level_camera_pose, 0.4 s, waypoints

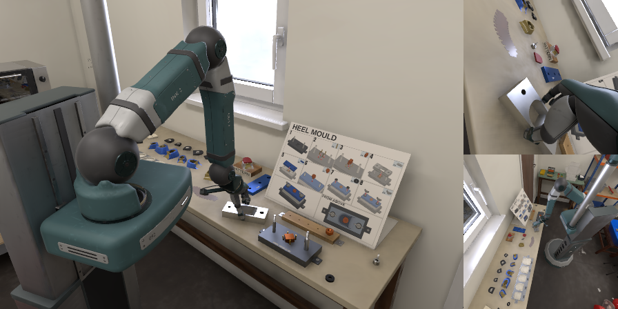R 36 660 940, 26 96 -8, 29 0 96, 36, tips 15 11 124, 15 80 125, 6 45 62. Base. Camera 682, -1 43 90, 100 2 0
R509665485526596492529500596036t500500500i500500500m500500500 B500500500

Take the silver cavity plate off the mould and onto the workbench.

R509665485526596492529500596047t500491500i499510500m500500502
